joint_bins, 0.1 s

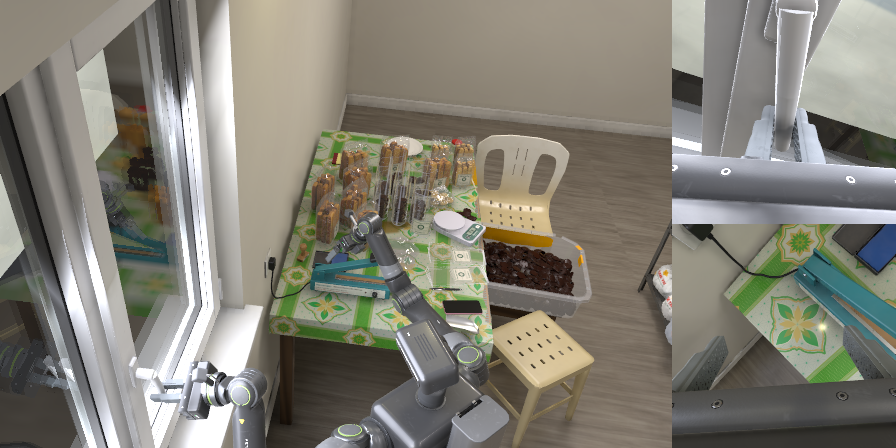R joints 78 24 63 30 -111 11, 741 -245 287, 45 17 -87, 7 -99 -15, 110. L joints 67 117 90 70 -98 -137, 301 629 630, 70 65 -31, 71 -65 26, 17. Torso joints 537. Camera -559 896 1751, 60 -51 -61, -61 -79 5

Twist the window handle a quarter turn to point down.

128 128 128 128 128 128 255 128 128 127 124 127 115 0 128
